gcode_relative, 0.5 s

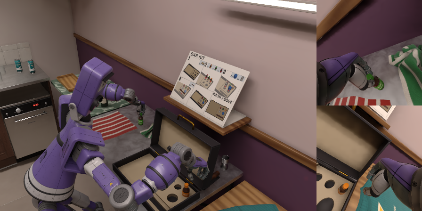R 528 -378 189, 0 0 -100, 98 20 0, 29, tips 15 25 124, 21 69 126, 4 69 125, -12 69 122. L 513 415 88, 0 -1 -100, -79 -61 1, 14, tips 15 -32 124, 21 -61 125, 4 -60 125, -12 -55 122. Base. Camera 31 -1184 1077, 32 82 -48, 93 -36 0

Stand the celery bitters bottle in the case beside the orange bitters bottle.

T1 G91 G1 X0.0 Y0.0 Z0.0 A0.0 B0.0 C0.0 S28.2
T2 G91 G1 X-20.9 Y-69.5 Z33.0 A0.3 B2.7 C-10.3 S0.0
T2 M100 (thumb) 0.1 -4.4 -1.4
T2 M100 (index) -0.4 2.9 -1.6
T2 M100 (middle) -0.2 1.9 -0.1
